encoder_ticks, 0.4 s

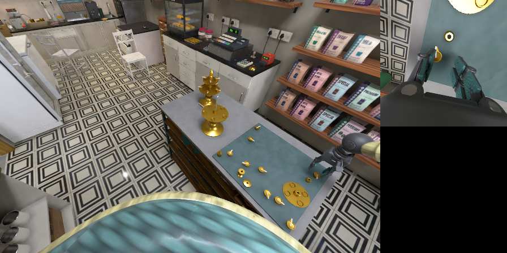R joints 113 60 38 102 96 57 -119, 695 -462 938, 1 0 -100, 45 89 1, 45. Torso joints 795. Base. Camera 123 29 1642, 62 26 -74, 39 -92 0
3337,2731,2481,3204,3140,2694,695,45,795,0,0,2048

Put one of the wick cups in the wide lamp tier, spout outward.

3323,2744,2475,3191,3137,2687,575,45,795,0,0,2048
